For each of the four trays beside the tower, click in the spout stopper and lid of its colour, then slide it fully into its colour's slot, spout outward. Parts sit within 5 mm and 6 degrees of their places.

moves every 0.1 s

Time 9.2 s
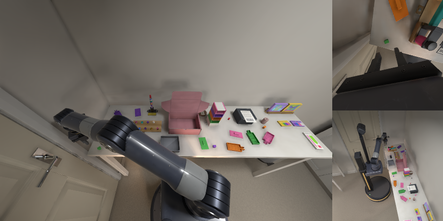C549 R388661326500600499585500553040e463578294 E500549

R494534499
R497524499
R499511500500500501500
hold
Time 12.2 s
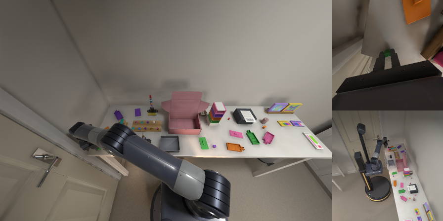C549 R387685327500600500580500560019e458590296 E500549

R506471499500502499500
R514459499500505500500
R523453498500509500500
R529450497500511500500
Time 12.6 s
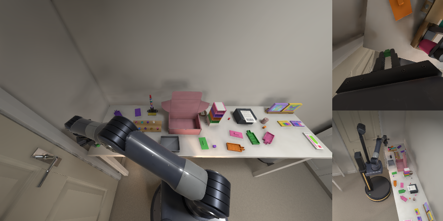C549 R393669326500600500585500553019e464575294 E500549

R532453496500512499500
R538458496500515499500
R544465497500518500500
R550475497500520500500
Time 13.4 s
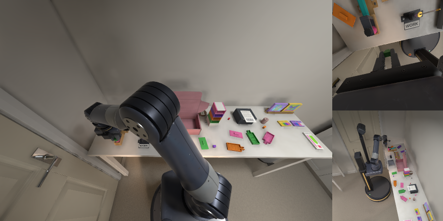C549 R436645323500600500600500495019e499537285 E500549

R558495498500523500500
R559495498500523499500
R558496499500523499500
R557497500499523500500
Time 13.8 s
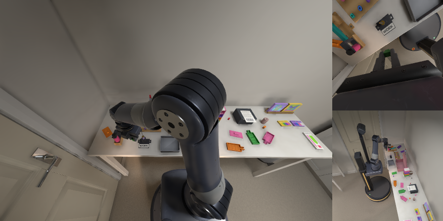C549 R458643323500600501594500465019e511531282 E500549

R557499501499523500500
R558502501500523499500
R558505502501523499500
R559507502500524499500
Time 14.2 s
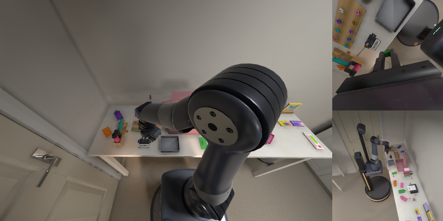C549 R483644323500600500576500434019e524527276 E500549

R558508503500523500500
R557509504500523500500
R557509504500523499500
R558509504500523499500
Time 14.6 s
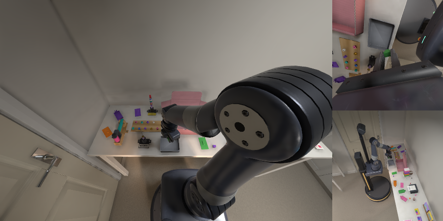C549 R508648324499600500547500412019e532526273 E500549

R557509505500522499500
R557509506500523499500
R558509507500523499500
R557509507501522499500
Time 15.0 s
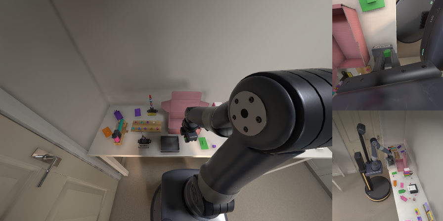C549 R533652326499600500513500401019e537526274 E500549

R557509508500522498500
R557508508500522498500
R557509509500523499500
R558509509500523499500
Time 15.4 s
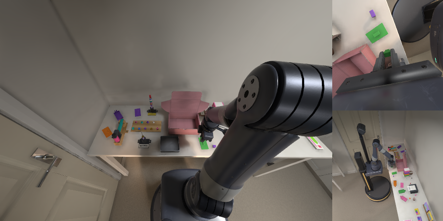C549 R560656329499600500474500404019e547528284 E500549

R559509510500523499500
R557509510500522499500
R557509511500522499500
R557509511500522499500
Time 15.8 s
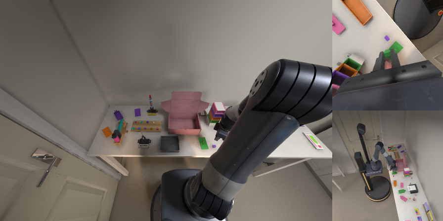C549 R585660333499600500443500418019e560533292 E500549

R557509512500523499500
R558509512500523499500
R558509513500523499500
R556509513500523500500
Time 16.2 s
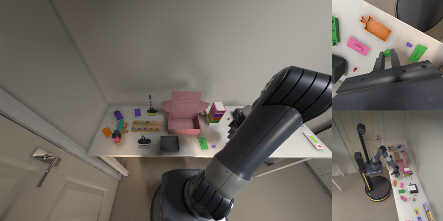C549 R606664337500600500420500440019e571539297 E500549

R556509513500523500500
R555508513501522499500
R555509513501522499500
R552510513500521499500
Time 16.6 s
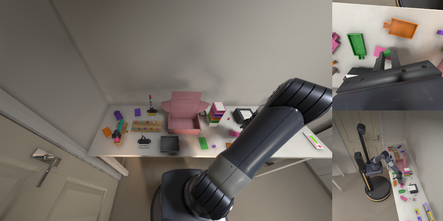C549 R631668343499600500404499471019e585550302 E500549

R547510512500519499500
R537511510500515499500
R525510507500511500500
R512506504
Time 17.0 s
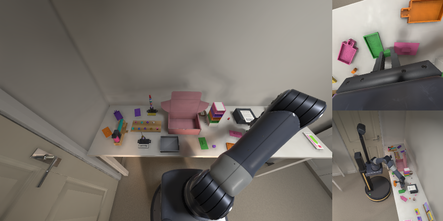C549 R647673347500600499400499495019e595562306 E500549

hold
R499499499501500499500
hold
hold
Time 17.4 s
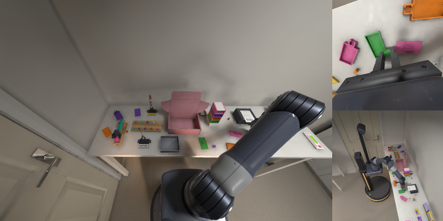C549 R648674347500600500400500496019e596562306 E500549

hold
hold
R498500500
hold
hold
R499499500
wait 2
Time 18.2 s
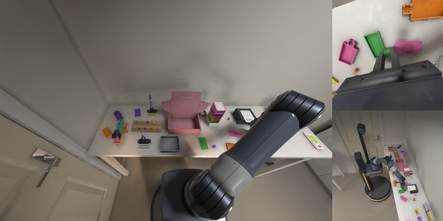C549 R648674348500600500400500496019e595562306 E500549

R505501507
R512502515499500501500
R517505521
R518508523
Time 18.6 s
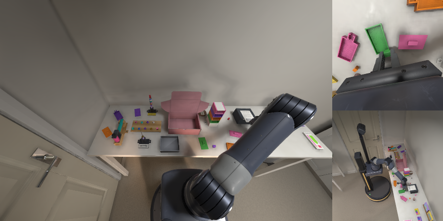C549 R653675353499600499400499496019e598569310 E500549

R513511517
R507512509
R503511503
R500510501
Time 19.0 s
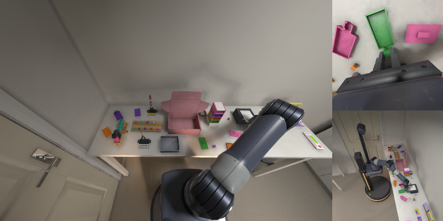C549 R657681359499600499400499496019e601577313 E500549

R499510499
R499508499
R500504499
hold
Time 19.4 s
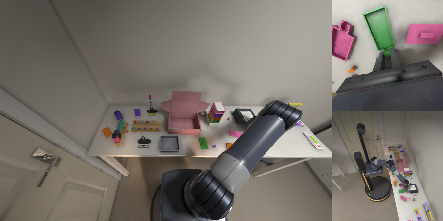C549 R657683359499600499400499496019e602579314 E500549

hold
R499506499
R499509499
R499511499
R499513499
R499515499
R499516499
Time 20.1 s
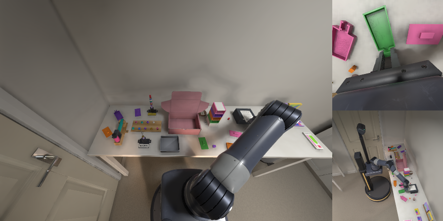C549 R657683359500600499400500496019e603579314 E500549

hold
hold
R500507499
R499500499
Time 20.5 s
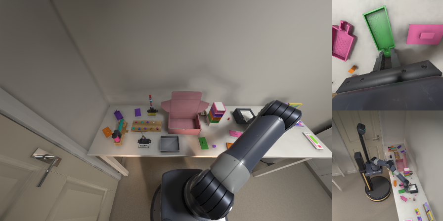C549 R657683359499600499400499496019e602579314 E500549

R499499499
R500499499500500500521
hold
hold
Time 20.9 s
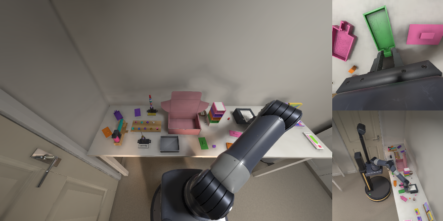C549 R657683359499600499400499496034e602579313 E500549

R499498500
hold
hold
R499498499
R498487498
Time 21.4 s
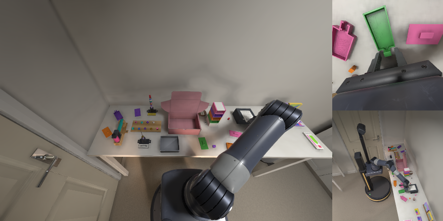C549 R657683359499600499400499496040e602578313 E500549

R495476496
R483476486
R469482475
R460489471
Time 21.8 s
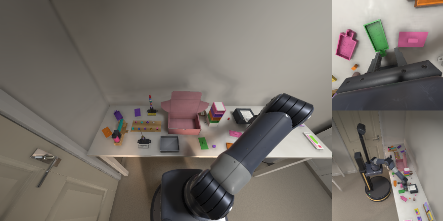C549 R649674353500600499400500496040e596566309 E500549

R455496471
R453499472
R451500474500499500500
R450500478
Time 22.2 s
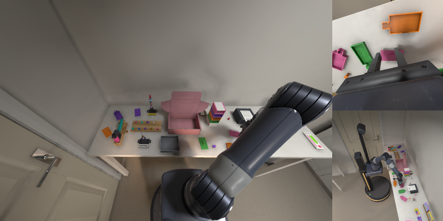C549 R629673341500600500400500495040e586551303 E500549

R449500481
R447500484
R447500487
R446500491
